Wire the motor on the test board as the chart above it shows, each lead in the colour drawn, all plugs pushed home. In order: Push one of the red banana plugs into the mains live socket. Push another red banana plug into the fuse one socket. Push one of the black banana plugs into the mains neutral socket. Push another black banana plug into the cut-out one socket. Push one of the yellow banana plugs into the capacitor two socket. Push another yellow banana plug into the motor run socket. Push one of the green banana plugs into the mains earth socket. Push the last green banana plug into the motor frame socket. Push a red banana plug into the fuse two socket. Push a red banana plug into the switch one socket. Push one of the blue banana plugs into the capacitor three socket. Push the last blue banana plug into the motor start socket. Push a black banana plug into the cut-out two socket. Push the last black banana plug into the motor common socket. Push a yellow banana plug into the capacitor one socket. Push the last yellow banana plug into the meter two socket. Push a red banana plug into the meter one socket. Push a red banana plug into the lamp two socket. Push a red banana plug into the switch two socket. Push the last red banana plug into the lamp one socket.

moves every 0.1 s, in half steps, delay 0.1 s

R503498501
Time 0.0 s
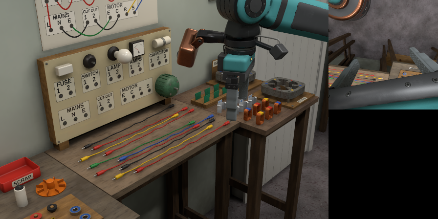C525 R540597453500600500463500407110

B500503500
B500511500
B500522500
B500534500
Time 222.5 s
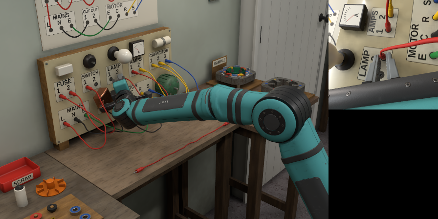C525 R456633612483479596524594524019

hold
hold
hold
hold
hold
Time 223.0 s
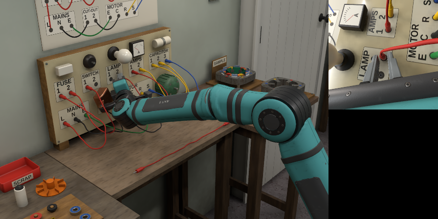C525 R456633612483479596524594524019

hold
R503498492
R509498483499498499500
R522494465493498499500
R537486446484496498500
R557476433473492496500
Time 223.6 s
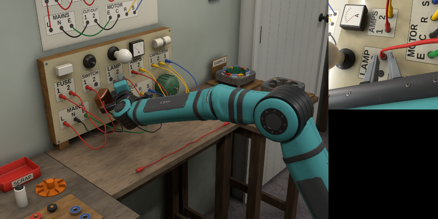C525 R457633610482480596524594524019

R571468426464490495500
R584462426455488494500
R590458423449488493500
R588460428448486493500
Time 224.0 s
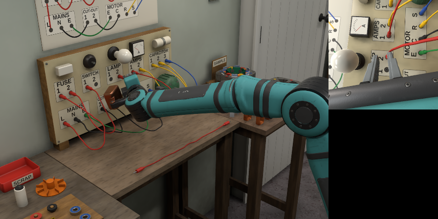C525 R470628597476502597526596504019

R582462430450488493500
R572466435452488494500
R564472436452490494500
R560476436452490494500
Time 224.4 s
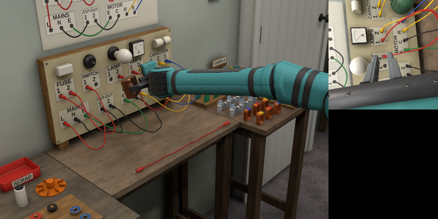C525 R483623587471527592530594482019

R554484433451490495500
R544494424446488498500
R533508416442486500497
R515526411439482504500
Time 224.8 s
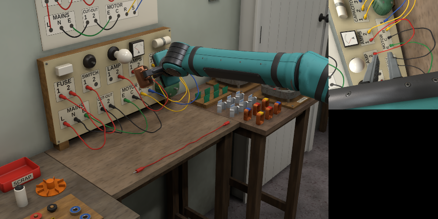C525 R492620576467552579534584458019

R495542409438480506500
R474560410437478511500
R460572413438476513500
R450584419440474515500
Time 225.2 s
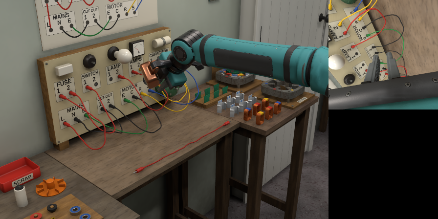C525 R493626561458574552538567436016

R447588426438472516500
R449592432438470516500
R453594437438470513500
R463596440437468513500
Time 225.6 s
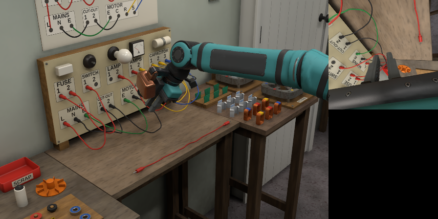C525 R484640548445582517544545423016

R476594442437468512500
R492592445439466511500
R506590451440466511500
R517582458446470511500
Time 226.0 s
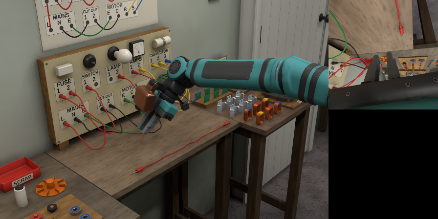C525 R479656539440577477557521420016

R524570465453474509500
R522550477466482506500
R516530485480488501500
R508514491492494500500
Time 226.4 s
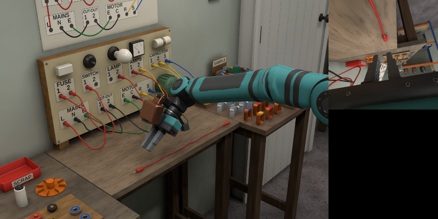C525 R482669533442561447569502427016

hold
hold
hold
hold
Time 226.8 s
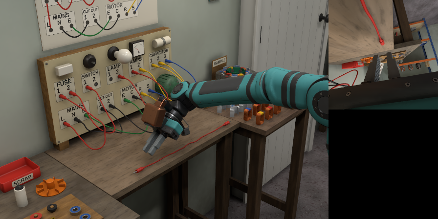C525 R483670532443560444570500429016

R494504492
R486514483
R473530471
R467540462
R473546468
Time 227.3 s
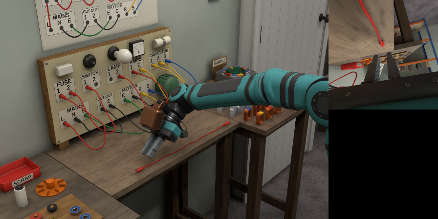C525 R480674529443560444570500429016

R483544478
R494534492500502500500
R499520496
R500508497
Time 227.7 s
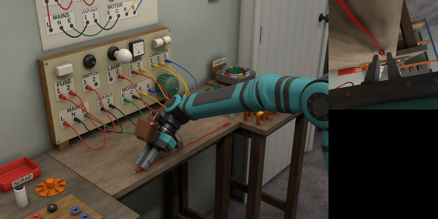C525 R477681526443560444570500428016

hold
hold
R500498497500500500484
hold
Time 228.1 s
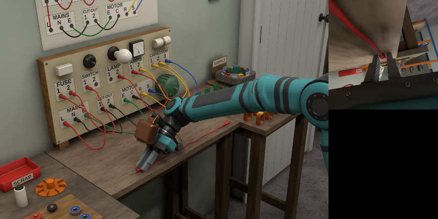C525 R477682526442560445569500428016

hold
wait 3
R500488497499500499500
R501476499494502500500
R501456499480508500500
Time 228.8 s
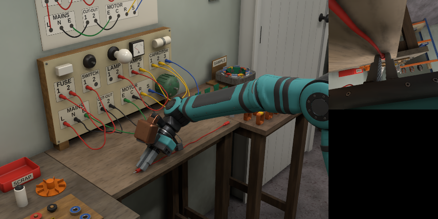C525 R476681526443560444569499428010

R504440501463516501500
R504434504448522500500
R503436508438526501500
R502440510433526501500
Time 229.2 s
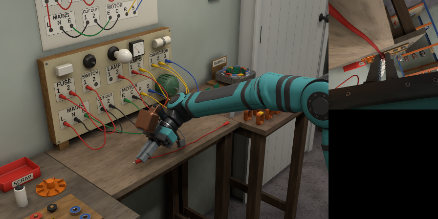C525 R477672527437547438562483424010

R503440512432526505500
R502438517432526507500
R502434521432526508500
R500428524433526508500
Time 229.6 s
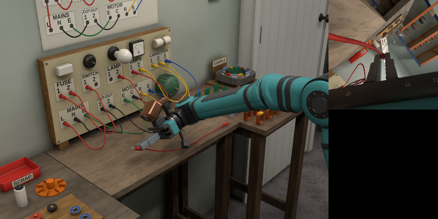C525 R477662529427520435551454427010

R501422530431526510500
R500416532432526513500
R497412538435526515500
R494410544437526517500
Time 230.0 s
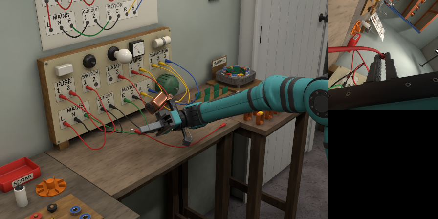C525 R477648536416488447544429446010

R492408548435526519500
R487410556436526520500
R481412563436524520500
R472422573436524519500
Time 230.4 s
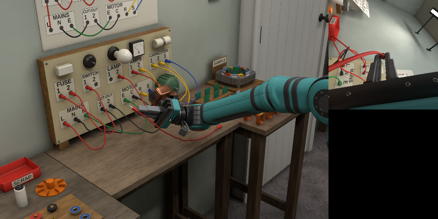C525 R475634544413465466546418466010

R462432579435522518500
R450454587436522511500
R438474593435518503500
R426500599435514494500
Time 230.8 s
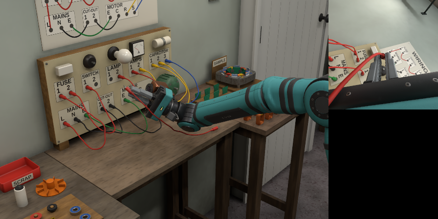C525 R467624560414450496551414495010

R419518602436510486500
R412536603443504479500
R409542599450502477500
R417540588461500478500
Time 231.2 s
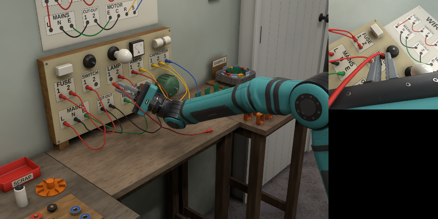C525 R453628578410460515543413524010

R429530572473498482500
R452516549485498487500
R471506528
hold
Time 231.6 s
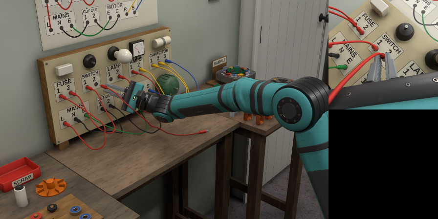C525 R443633588407469519536414536010

hold
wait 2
R499498499
R494498503
R490496504
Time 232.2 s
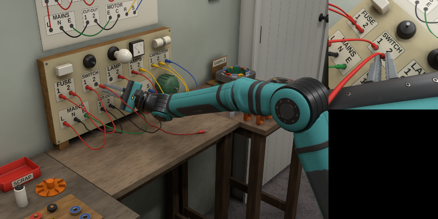C525 R442633588406470519535413536010

R489496505
R491494506
R491496506
R493496507
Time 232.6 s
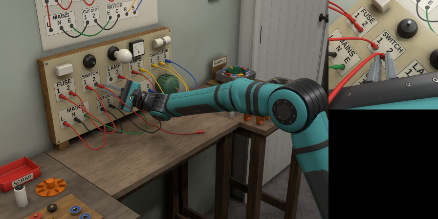C525 R440633590406470519535413536010

R491498508
R490498507
R489496508500502500500
R487496507
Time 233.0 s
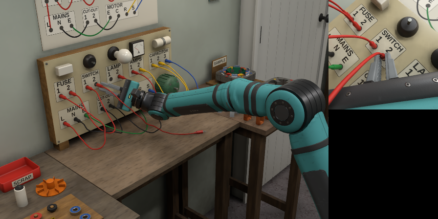C525 R439633591406470519535413536010

R486496508499504499500
R484496510
R483496511
R486496508
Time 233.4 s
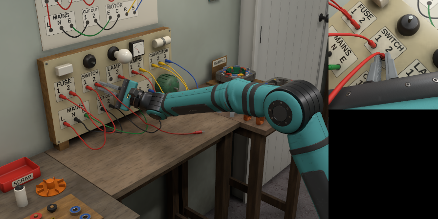C525 R438633592407470520535413536010

hold
hold
R493496504500502500500
R499498499500500500500
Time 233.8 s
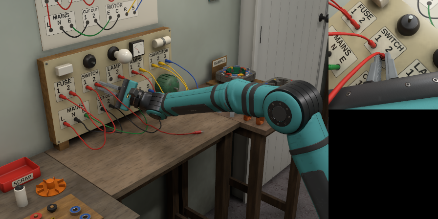C525 R438633592407470519535413536010

R500498497
R500498497500500500510
R500498497499500499509
hold
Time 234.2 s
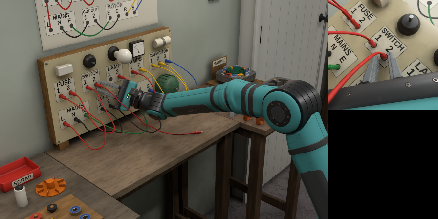C525 R437633593407470519535414536020

hold
R503494497
hold
hold
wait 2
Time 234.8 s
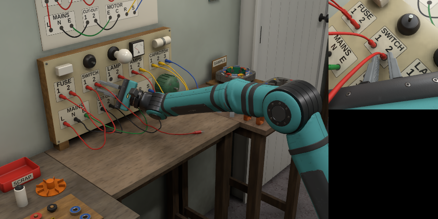C525 R438633593406470519535414536019

R507498496
R516500490500500497500
R536502477497504491500
R554502461492506483500
R570500443487510474500
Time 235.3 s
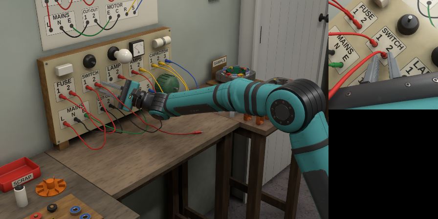C525 R441634591406473520533413537019

R576498432483512465500
R579496422478514459500
R578496417477514453500
R577496420476514452500
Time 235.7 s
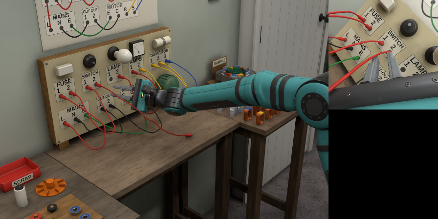C525 R455634578404498530516412546019

R572498426479514452500
R566500436480514457500
R562502445484512462500
R559502450485510464500
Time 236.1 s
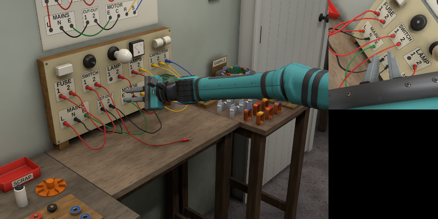C525 R466634568409523535500416554019

R558504456487510466500
R562508459487510465500
R568514461489510462500
R581526469492510456500
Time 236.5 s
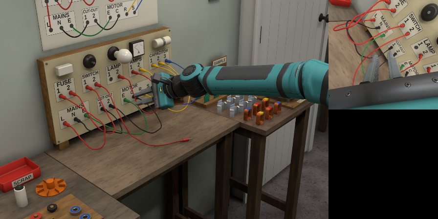C525 R475635560418543538487422561019

R594534477498510450506
R602548493504510445500
R604554506509510441500
R600562521512512438500
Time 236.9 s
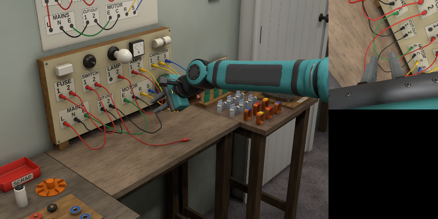C525 R491642557435564541469429563025

R595562530514512435500
R586562537515514434500
R579560541513516433500
R569558542511518432500
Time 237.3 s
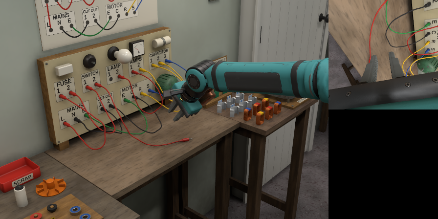C525 R506652562465579551449439561025

R561554543508520433500
R552548541505524433500
R547544537503526433500
R537538531501530434500
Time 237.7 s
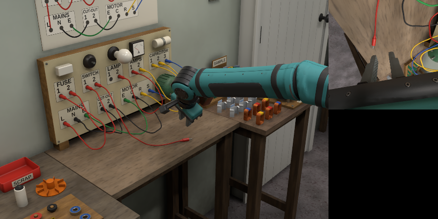C525 R518662570508582556436461566025

R530532526497532434500
R519524518495534438500
R511520512495536439500
R502512504495534446500
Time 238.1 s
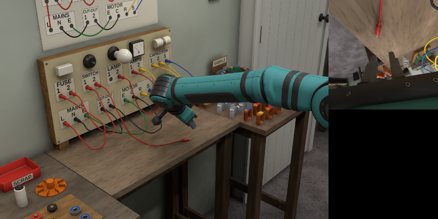C525 R521667574543575551439482577025

R497506500495532454500
R495502497496524468500
R495500497497514479500
R498498496
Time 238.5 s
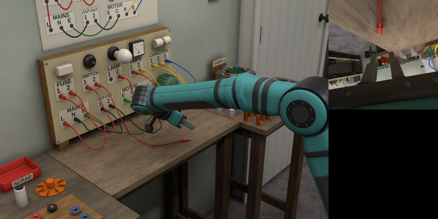C525 R521668575569561540451499587025

hold
hold
hold
R497506498500496500497
R492516498500492500500
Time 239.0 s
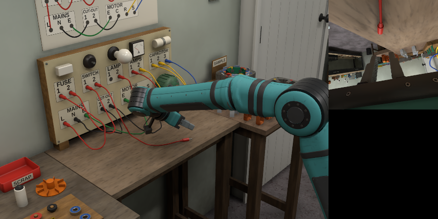C525 R521668575570560539451500587025

R484534496500490500500
R477550496500490500500
R479558497
R485554498
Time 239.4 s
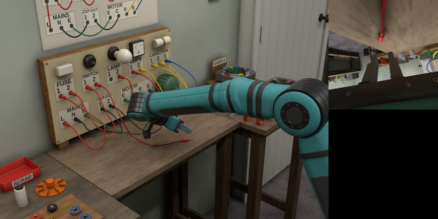C525 R518673575568560542447500585022

R495538497
R499524497
hold
hold
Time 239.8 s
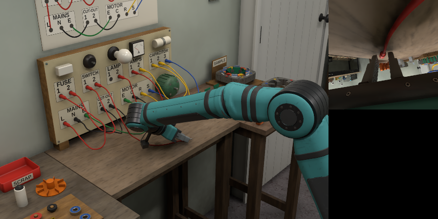C525 R516681575568560543446500584022

hold
R501498498500500500478
hold
hold
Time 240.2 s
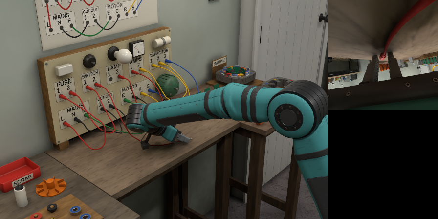C525 R516682575568560543446500584011

hold
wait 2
R502490497500498500500
R503478495499496497500
R508456495499484487500
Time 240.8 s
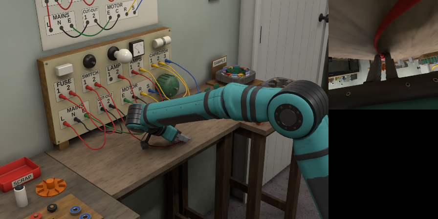C525 R516682575568560543446500584010

R510440495496472473500
R512436493495460461500
R510438490495456454500
R506442490496454449500
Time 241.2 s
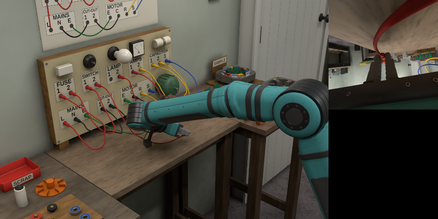C525 R518674574568553551436509576010

R501442490496454446500
R495440488498456445500
R488438489500458443500
R484434489503460440500
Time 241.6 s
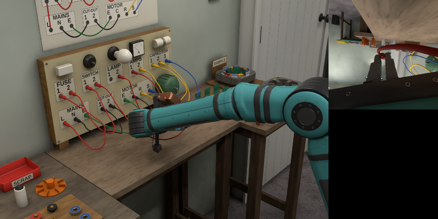C525 R518664573565533568424533556010

R478430489504462439500
R472426489507466436500
R466422490510468438500
R460420491514470436500
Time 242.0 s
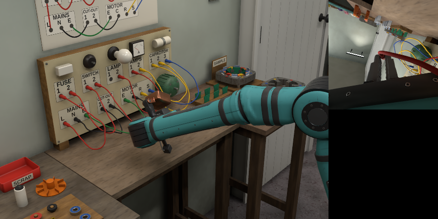C525 R514652571554507584432562539010

R456418491517472437500
R450418495521474437500
R444416498522476438500
R437418501525478438500
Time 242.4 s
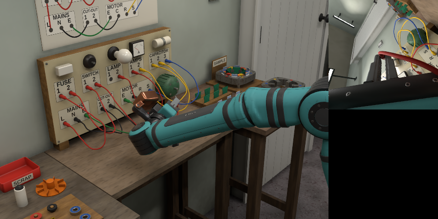C525 R507640570540485590450579536010

R430424507527480438500
R422432513528482438500
R413444524525482438500
R405462539517484436500
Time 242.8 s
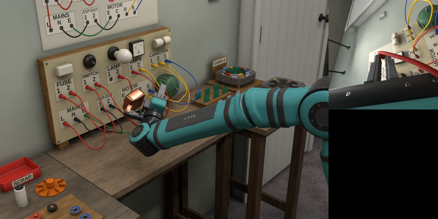C525 R493626572516458589479587545010

R397482551509486435500
R394504565499488436500
R392524576491492439500
R394540585482496445500
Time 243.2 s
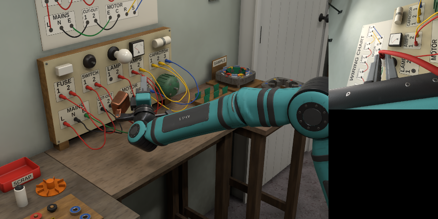C525 R478623579495451587505587549010

R396546586478498452500
R409542579478500464500
R427532569481502476500
R453520548
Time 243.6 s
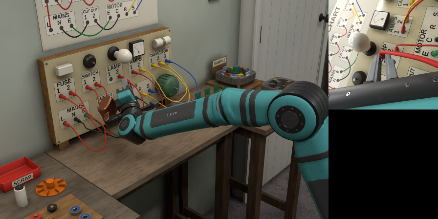C525 R459631595480466592532586539010

R473508527
R490500510499500499500
hold
hold
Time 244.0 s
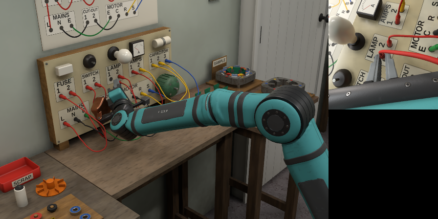C525 R454633600480470593535587536010

hold
hold
hold
hold
